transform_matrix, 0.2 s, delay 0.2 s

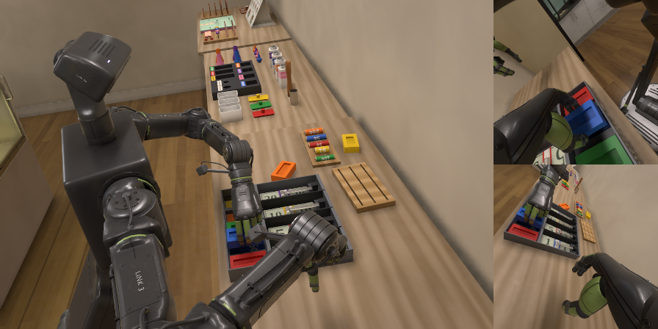R 352 -343 182, 0 0 -100, 63 78 1, 59, tips 15 10 124, 24 84 125, 7 84 126, -10 40 66, -21 39 59. L 295 -30 68, -1 -1 -100, 27 96 -1, 47, tips 15 -14 125, 25 -77 126, 6 -77 125, -10 -43 56, -22 -42 51. Base. Camera 65 -896 847, 25 81 -53, 92 -37 -12
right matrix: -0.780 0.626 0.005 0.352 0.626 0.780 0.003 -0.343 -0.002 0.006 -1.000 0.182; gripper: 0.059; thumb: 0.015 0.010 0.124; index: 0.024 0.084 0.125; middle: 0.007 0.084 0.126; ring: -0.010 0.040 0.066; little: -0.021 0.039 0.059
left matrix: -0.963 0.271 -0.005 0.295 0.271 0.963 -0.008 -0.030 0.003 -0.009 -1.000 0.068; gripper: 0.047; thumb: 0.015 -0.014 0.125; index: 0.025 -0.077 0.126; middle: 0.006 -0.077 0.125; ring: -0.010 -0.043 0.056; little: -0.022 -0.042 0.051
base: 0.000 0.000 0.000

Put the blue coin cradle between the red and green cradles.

right matrix: -0.780 0.626 0.005 0.352 0.626 0.780 0.002 -0.343 -0.003 0.005 -1.000 0.182; gripper: 0.058; middle: 0.007 0.083 0.126; ring: -0.010 0.041 0.066
left matrix: -0.963 0.271 0.000 0.297 0.271 0.962 -0.013 -0.031 -0.004 -0.012 -1.000 0.048; gripper: 0.033; thumb: 0.019 -0.057 0.110; index: 0.023 -0.055 0.121; middle: 0.005 -0.054 0.117
